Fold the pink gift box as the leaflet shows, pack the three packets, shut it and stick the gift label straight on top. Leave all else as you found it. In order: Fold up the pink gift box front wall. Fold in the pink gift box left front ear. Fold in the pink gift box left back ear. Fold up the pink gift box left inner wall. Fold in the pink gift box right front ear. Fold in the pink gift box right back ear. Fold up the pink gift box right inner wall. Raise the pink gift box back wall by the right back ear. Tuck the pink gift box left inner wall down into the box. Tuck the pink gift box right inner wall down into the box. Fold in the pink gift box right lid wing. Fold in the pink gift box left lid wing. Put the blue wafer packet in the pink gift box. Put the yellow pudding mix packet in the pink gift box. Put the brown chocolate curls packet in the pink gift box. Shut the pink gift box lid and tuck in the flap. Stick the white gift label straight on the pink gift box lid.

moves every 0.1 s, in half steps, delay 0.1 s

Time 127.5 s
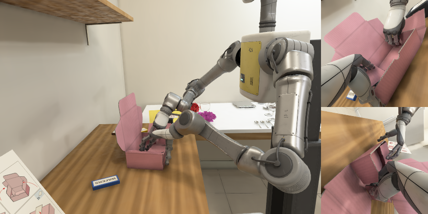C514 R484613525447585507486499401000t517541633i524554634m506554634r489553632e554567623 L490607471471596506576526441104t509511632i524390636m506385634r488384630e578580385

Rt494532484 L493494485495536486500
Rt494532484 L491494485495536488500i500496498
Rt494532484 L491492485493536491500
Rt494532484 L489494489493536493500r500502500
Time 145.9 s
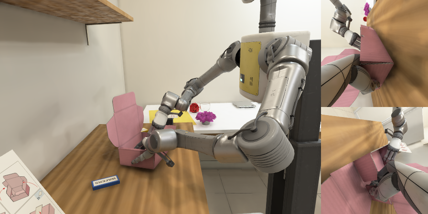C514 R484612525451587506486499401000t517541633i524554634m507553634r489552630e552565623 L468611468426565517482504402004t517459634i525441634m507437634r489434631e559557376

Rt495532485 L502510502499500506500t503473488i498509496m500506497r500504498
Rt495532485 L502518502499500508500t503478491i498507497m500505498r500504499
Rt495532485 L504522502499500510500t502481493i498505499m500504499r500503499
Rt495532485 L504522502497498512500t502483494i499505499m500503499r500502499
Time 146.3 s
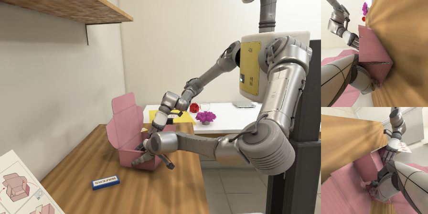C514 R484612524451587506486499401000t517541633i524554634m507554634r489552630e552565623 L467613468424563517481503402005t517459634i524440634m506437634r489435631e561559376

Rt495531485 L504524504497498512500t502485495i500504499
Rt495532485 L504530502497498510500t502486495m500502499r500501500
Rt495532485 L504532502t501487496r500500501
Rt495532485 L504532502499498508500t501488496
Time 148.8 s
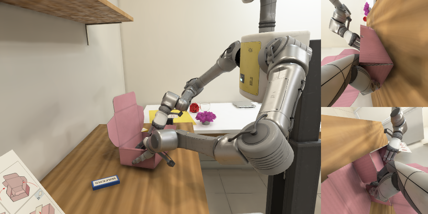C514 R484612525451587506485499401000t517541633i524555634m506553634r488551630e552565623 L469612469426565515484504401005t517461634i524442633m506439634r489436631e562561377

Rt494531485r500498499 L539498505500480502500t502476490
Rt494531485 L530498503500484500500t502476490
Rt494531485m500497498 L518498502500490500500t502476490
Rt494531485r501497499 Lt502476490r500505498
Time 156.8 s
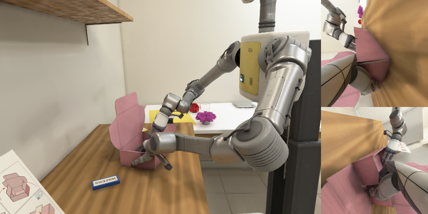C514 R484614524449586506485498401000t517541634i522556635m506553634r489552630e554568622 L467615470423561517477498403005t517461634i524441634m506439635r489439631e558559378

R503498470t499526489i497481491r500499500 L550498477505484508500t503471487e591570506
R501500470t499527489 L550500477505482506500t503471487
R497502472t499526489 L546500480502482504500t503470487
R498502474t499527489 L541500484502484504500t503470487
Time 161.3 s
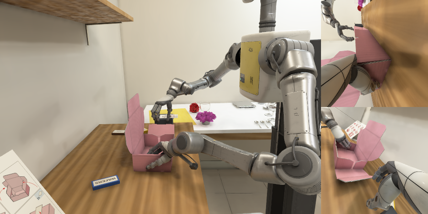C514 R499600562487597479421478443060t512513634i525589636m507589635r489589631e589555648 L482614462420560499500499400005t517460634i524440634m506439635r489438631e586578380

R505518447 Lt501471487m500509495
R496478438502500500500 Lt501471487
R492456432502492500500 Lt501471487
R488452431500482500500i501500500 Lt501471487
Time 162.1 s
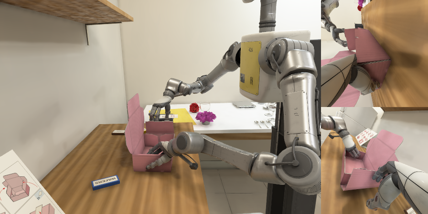C514 R496594538491597478434477428060t512513634i525588635m507589635r489589631e572562637 L482614462420560499500499400005t517460634i525440634m507439635r489438631e586578380

R483486447504462500500 Lt501471487
R483490441508466499500i501502500 Lt501471487
R484500439512470503500 Lt501471487
R487512441513474511500 Lt501471487
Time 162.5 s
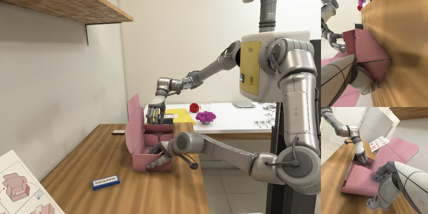C514 R492592527497598480456481412059t512513634i525587635m507589635r489589631e554553633 L482614462420560499500499400005t517460634i524440634m507439635r489438631e587578380

R491522449516480517500i500502500 Lt501471487
R494528456518482520500 Lt501471487
R495524466516486521500 Lt501471487
R498514478509490515500i500502500 Lt501471487
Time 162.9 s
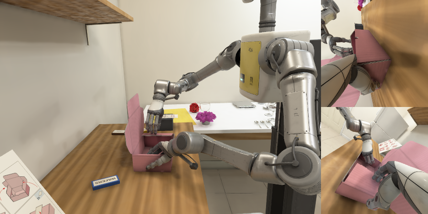C514 R489597517487599491472488405060t512513634i525588635m507589635r489589631e544555623 L482614462420561499500499400005t517460634i524440634m507439635r489438631e587579380

R501506490505496508500 Lt501471487
R502502496 Lt501471487
Lt501471487
Ri500502500 Lt501471487
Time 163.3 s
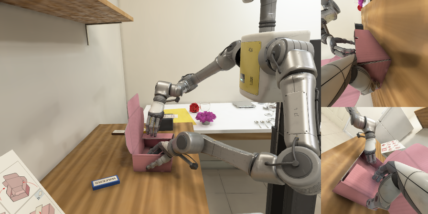C514 R489598515482598494476489404060t512513634i525589635m507589635r489589631e543557620 L482614462420561499500499400005t517460634i524440634m507439635r489438631e587579380

Lt501471486
R502506500505498508500t500501500i499500500m500499500 Lt501471486
R502514498512494519500 Lt501471487
R504522498517492529500t500502500i500499500r500499500 Lt501471487
R504526502517494533500t500508499i500495500m500498500 Lt501471487
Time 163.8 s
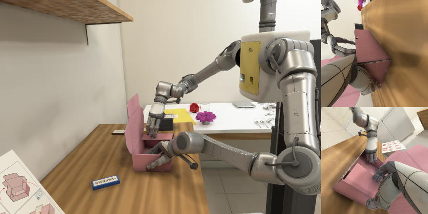C514 R489599515476597497478491403060t512513634i525590635m507588635r489589631e543558619 L482614462420561499500498400004t517460633i524440634m507439635r489438631e587579381

R504526504515496531500t501515498i500491499m500496499r500497500 Lt501471487
R503524506513498529500t502525496i499484499m500492499 Lt501471487
R503520508510500525500t501523495i499485498m500492498r500493500 Lt501471487
R503518506508500523500t501521495i499486498m500493499 Lt501471487
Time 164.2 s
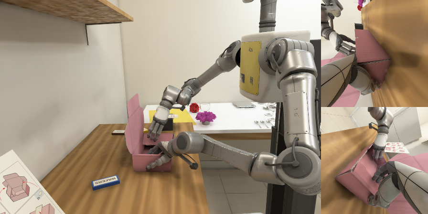C514 R488604516455589505483497402043t514525633i524583635m507584635r489587631e548565618 L482614462420561499500498400005t517460633i524440634m507439635r489438631e587579381

R502520502508500521500t500516496i500491499 Lt501471487m499509496
R502520500506500522500t500514497i500491499m500495500r500495500 Lt501471487
R500520500506500524500t500516496i500491499m500495500r500494500 Lt501471487
R500518500504500522500t500515496m500495500r500494500 Lt501471487
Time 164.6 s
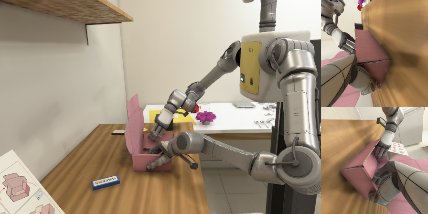C514 R488607517441580510483499402027t516532632i524574634m507577633r489580631e554572617 L483614461421561499500498400005t517460634i524440634m506439635r489438631e586578381

R500516500504500518500t500519494i499493498m500495499r500495500 Lt501471487
R500516500503500516500t500517495i500496499m500498500 Lt501471487
R498516498503500516500t500522492i499493498m500495499r500496500 Lt501471487
R500516496503500516500t500521493i500493499 Lt501471487i499508497
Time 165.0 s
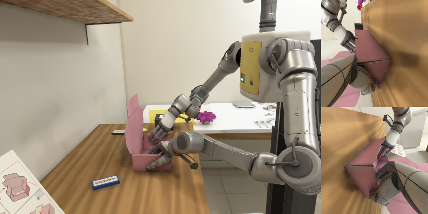C514 R487609518430571512483500402018t516535631i524568633m507571633r489573631e560577615 L483614461421561499500498400005t517460634i524440634m506439635r489439631e586579381

R500514496503500512500t500522493i500492499m500495500r500496500 Lt501471487
R498514498501500506500t501519494m500498500 Lt501471487
Rt501514496i500495499m500501501 Lt501471487
Rt500509498i500498500m500503501 Lt501471487
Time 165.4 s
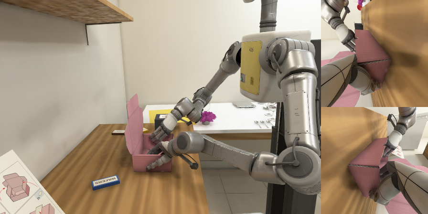C514 R487609518424564513483500401015t516535632i524567633m507566633r489569631e564581614 L483614461421561498501498400005t517460634i524440634m506439635r489439631e586579381

Rt500505499i500501500m500504501 Lt501471487
Rt500510498i500498500m500502501 Lt501471487
R496506502496500500500t501515496i499494499m500499500 Lt501471487
R496502502492500501500t502525491i499488497m500495499 Lt500471487
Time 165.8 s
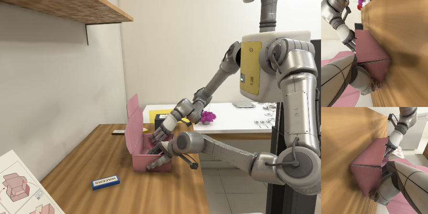C514 R487610518424564513483500401020t516534633i524569634m507570634r489569631e564581614 L483615461421561499501498400005t517460634i524440634m506439635r489439631e587579381

R496502504490500501500t503531487i498484494m499493497 Lt500471487
R494502505490500501500t504533485i498481493m499492497 Lt500471487
R494502505492502501500t503532486i498480493r500497500 Lt500471487
R494502503492502501500t503531486i498480493 Lt500471487m500508496
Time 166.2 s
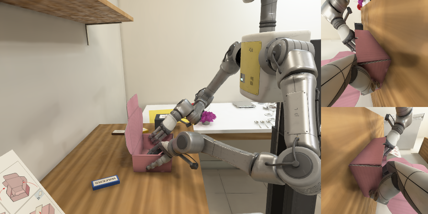C514 R486610518424564509483493402015t516537632i524568634m506567633r489569631e568582615 L482615461421561498501498400005t517460634i524441634m506440635r489439631e587579381

R494502503492502503500t503531486m500492498r500497500 Lt500471487
R494502505490500503500t503531486 Lt500471487
R494502505490500501500t503531486m500492497 Lt500471486
R493502507492502501500t503531486r500494498 Lt500471486
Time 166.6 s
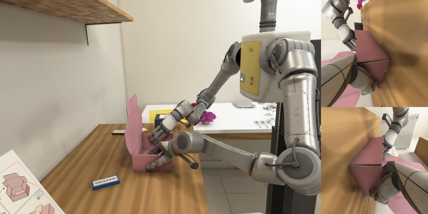C514 R486610519423563505483487402014t517538632i524568634m506567634r489566632e571584615 L482614461421561498501498400005t517460634i524441634m506440635r489439631e587579381

Rt503530486 Lt500471486
R494502503504502500500t503530486m500491496 Lt500470486
R494504501516502497500t502530486 Lt500470486
R494504501518502496500t502530486i499480492 Lt500470486
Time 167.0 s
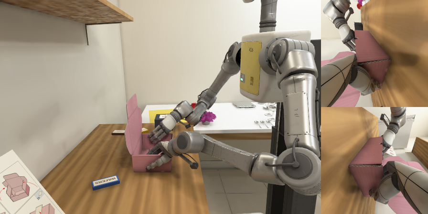C514 R486610519423563504483486402013t517538632i524568634m507567634r489566632e571584615 L482614461421561497502498400005t517461633i524441634m506440635r489439631e587580381

R496506502510502497500t502530486r500496499 Lt500470486
R496506504504502498500t502531486m499492497r500498499 Lt500470486
Rt502531485i497480492r500499500 Lt500470486
Rt502531485 Lt500470486
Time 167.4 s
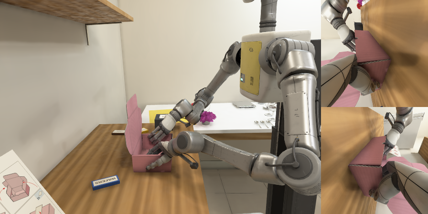C514 R485610519424564510482494402013t517538633i525568634m507566634r489564631e567582615 L482614461421561497502498400005t517461633i524441634m506440635r489439631e587580382

R497506506496500500500t502531485 Lt500470486
R495504507486500501500t502531486 Lt500470486
R495502507480500504500t502531486r500499499 Lt500470486
R495502507478500504500t502530486 Lt500470486
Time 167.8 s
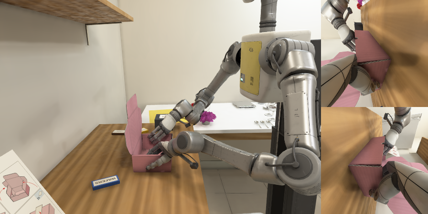C514 R485610519423564507483490402013t517538632i524568634m506567634r489565632e569583615 L482614461421561497502498400005t517461633i524441634m506440635r489439631e587580381

R495500507476500504500t502530486r500496498 Lt500470486
R494498505474500504500t502529486r500493498 Lt500470486
R494498503480500504500t502529487i498484493 Lt500470487
Rt501528487i499487494r500491497 Lt500470487
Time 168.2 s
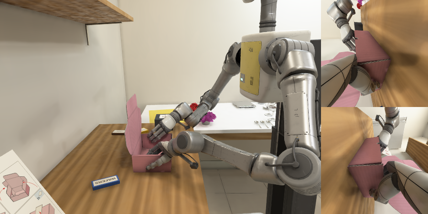C514 R485610519422562496484474405009t517539632i524563633m506566634r489568632e578587615 L482614461421561497502498400005t517461633i524441634m506440634r489439631e587580381

R496498500494500501500t501528487i499490496r500490496 Lt500470487
Rt501527487i500492497r500489496 Lt500470487
Rt501527487 Lt500470487r500503499
Rt501527487r499490496 Lt500470486
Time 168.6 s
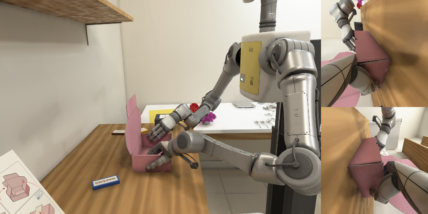C514 R485610519421561493485470406006t517540632i523559632m506565633r489569632e580588615 L482614461421561497502498400005t517461634i524441634m506440634r489440631e587580382

Rt501527488 Lt500469486
R496500498504502500500t500527488 Lt500469486
R496500496516500497500t500527488 Lt500470486
R493502495526500494500t500527488 Lt500470486
R491504495528500494500t500527488r500492497 Lt500470486m500507497
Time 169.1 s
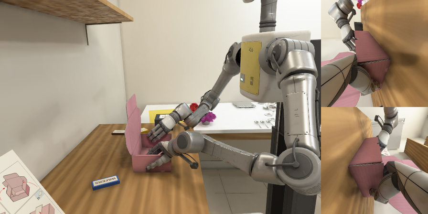C514 R484610519421562496485476404005t517541632i524559632m506564633r489568631e576586616 L482614461421561497502498400005t517461634i524441634m506440634r489440631e587580382

R494504497524500496500t500527487m500495498e440468501 Lt500469486
R496504498516500497500t500527487 Lt501469486i499506497m500506497
R496504498508500497500t500526487r500495499 Lt501469486
Rt499526488 Lt501469486
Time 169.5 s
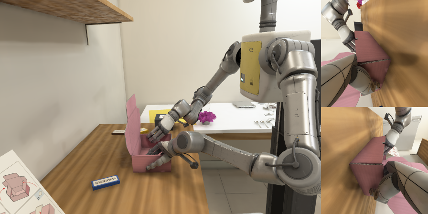C514 R484610519423563507485493401005t517541631i524560632m506563633r488565630e564579617 L482614461421561497502498400005t517462634i524441634m507441635r489440631e587580382

Rt499526488m500496499 Lt501469486
Rt499526488r501495499 Lt501469486
Rt499527487 Lt501469486
R496504498504500498500t499514495i499495498m500498499r500498499 L504500502505504508500t500484495i499503499m500503499r500502499
R496504496510500497500t500501500i500499500m500500499r499500500 L504494498505502508500t500501500i500501500m500501500r500501500
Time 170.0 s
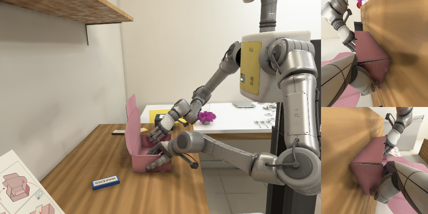C514 R484610519423564508486495401005t517541632i524560632m507563633r489564631e563579617 L482614461421561496503498400005t517461634i524441634m507441635r489440631e587580382

R496504496510498497500t500499500i500501500m500501500r499501500 L502490498503502508500i500499500m500499500r500499500
Rr500502500 L500488498
R500500502t500500499i500501500m500502501 L502490500t500499500i500498500m500498500r500498500
Rt500500499i500501500m500502500r500502500 L502492500502502502500t500500499r500498500
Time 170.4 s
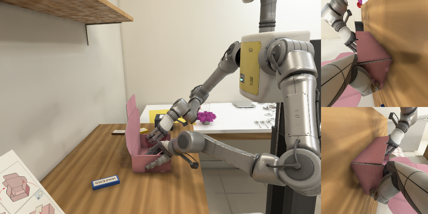C514 R483611518424564510487500401008t517539632i524562633m507564633r488566631e560577616 L482613460419559497503498400009t516464634i524440634m507439635r489439631e588580382

Rt500498500i500502500m500503500r500502500 L502492500t499504499i500495500m500495500r500494500
Rm500501500r500502500 L500492502t499506500i500492501m500492500r500491500
R500482500500500496500t499495500i500505500m500503500r500505500 L500480502501500492500t500502500i501494501m500495500r500495500
R502454502497500486500t499493501i500507501m500505501r500506500 L498454502500500480500t499503500i501493501m500494500r500494500
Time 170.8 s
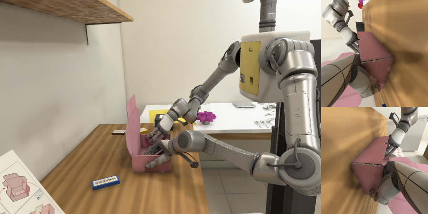C514 R483611518424564510487500401012t517537632i524564633m507566633r488568631e560577616 L482612460419559498502499400017t516467634i524435634m507435635r489434631e588579381

R508436501496502476500t499492502i500509502m500507502r500506501 L498438500499500470500t500502500i500494500m499496500r500496500
R514438501495502468500t499493502 L502438500501500466500t499505500i500493500m499494500r500495500
R516446505493506466500t499495501i500505501m500504501r500503501 L508444503503498464500t499503501i500496501m500497501e434436478
R515454511489512467500r500502500 L513452511503496464500t499505501i500495501m500495501r500495500
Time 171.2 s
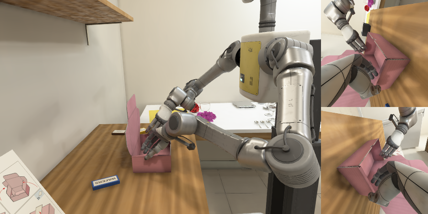C514 R485599519437577509485499401029t515528634i524573635m507573635r488574631e551566620 L482600460434575498503499400029t515471634i525426635m506427635r489427631e576567374

R513462515487516469500t500498501i500502501m500503501r500502500 L514460521503494466500
R512470519486520473500 L513470529505490467500t499506500i500494500m500494500r500494500
R508478523486524475500t500498500i500501500m500502500r500501500 L511480537505486469500t500501500i500499500m500499500r500499500
R506482526486526477500t500499500 L512490541505484471500t500503500i500496500m500497500r500497500
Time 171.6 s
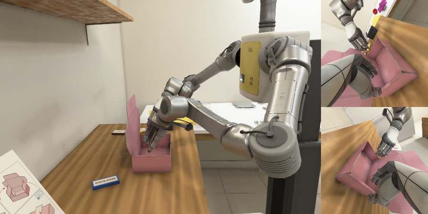C514 R488592522456590508472495404034t514526634i524576636m507576636r488577632e547559623 L486594465454589497509502400040t514477635i525421636m507422636r489421631e565560374

R506484526486526479500t500499500i500501500r500501500 L512494543508484473500t500501500i500499500m500499500r500499500
R506486526486526481500t500499500 L512498541508484475500t499504500i500495500m500495500r500496500
R504488526486526481500t500499500i500501500m500501500r500501500 L510498539506484477500t500501500i500499500m500499500r500499500
R504488526486528479500 L512498539506484477500t499504500i500496500m500496500r500496500
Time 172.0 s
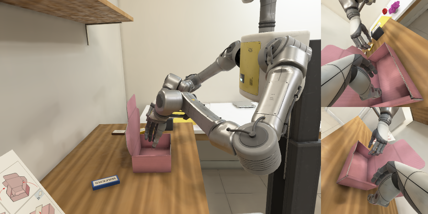C514 R490590527472596505453491412036t514524634i525577635m507577635r488578632e549558626 L488593474473596498521504402045t514479635i525417636m507419636r489419631e557562381

R504488526486528479500t500499500i500501500m500501500r500501500 L510496541506484477500t500502500i500499500m500499500r500499500
R504488526486526481500 L510498541506484477500t499505500i500495500m500495500r500495500
R504488526488526481500t500499500i500502500m500501500r500501500 L512500541506484475500t500501500i500499500m500499500r500499500
R506488528488528481500t500499500i500501500 L512498539508484475500t499504500i500496500m500496500r500496500
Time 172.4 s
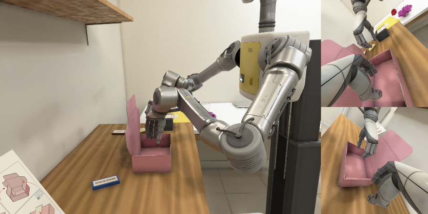C514 R491588532487599499435491424038t514524634i525578635m507578635r488579632e553558629 L491594483490599499533503406052t513483635i525414636m507416636r489415631e552565388

R506488528486528481500t500499500i500501500m500501500r500501500 L509498531506486481500t500501500i500499500m500499500r500499500
R506488526486526481500 L508498521503490488500t499505500i500495500m500495500r500495500
R506490526486526479500t500499500i500501500m500501500 L505498510t499507499i500493499m500493499r500493500
R506490526486526479500 L502498502502498498500t498510499i500490499m500490499r500490500
